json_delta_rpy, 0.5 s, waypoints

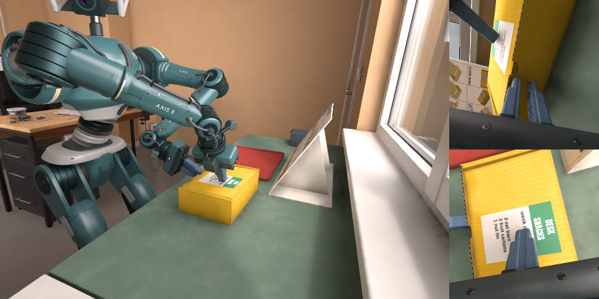R 497 -25 88, 0 51 -86, 100 0 0, 0. L 390 26 55, 91 -1 -42, -42 0 -91, 12. Base. Camera 766 -631 380, -38 87 -30, 91 41 3

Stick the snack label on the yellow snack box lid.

{"right": {"position": {"x": -50.3, "y": -1.5, "z": -4.7}, "rotation": {"roll": -0.2, "pitch": 0.6, "yaw": 0.3}}, "left": {"position": {"x": 1.0, "y": -0.3, "z": -0.1}}, "base": {"forward": -0.1, "left": 0.0, "turn_left": 0.0}}
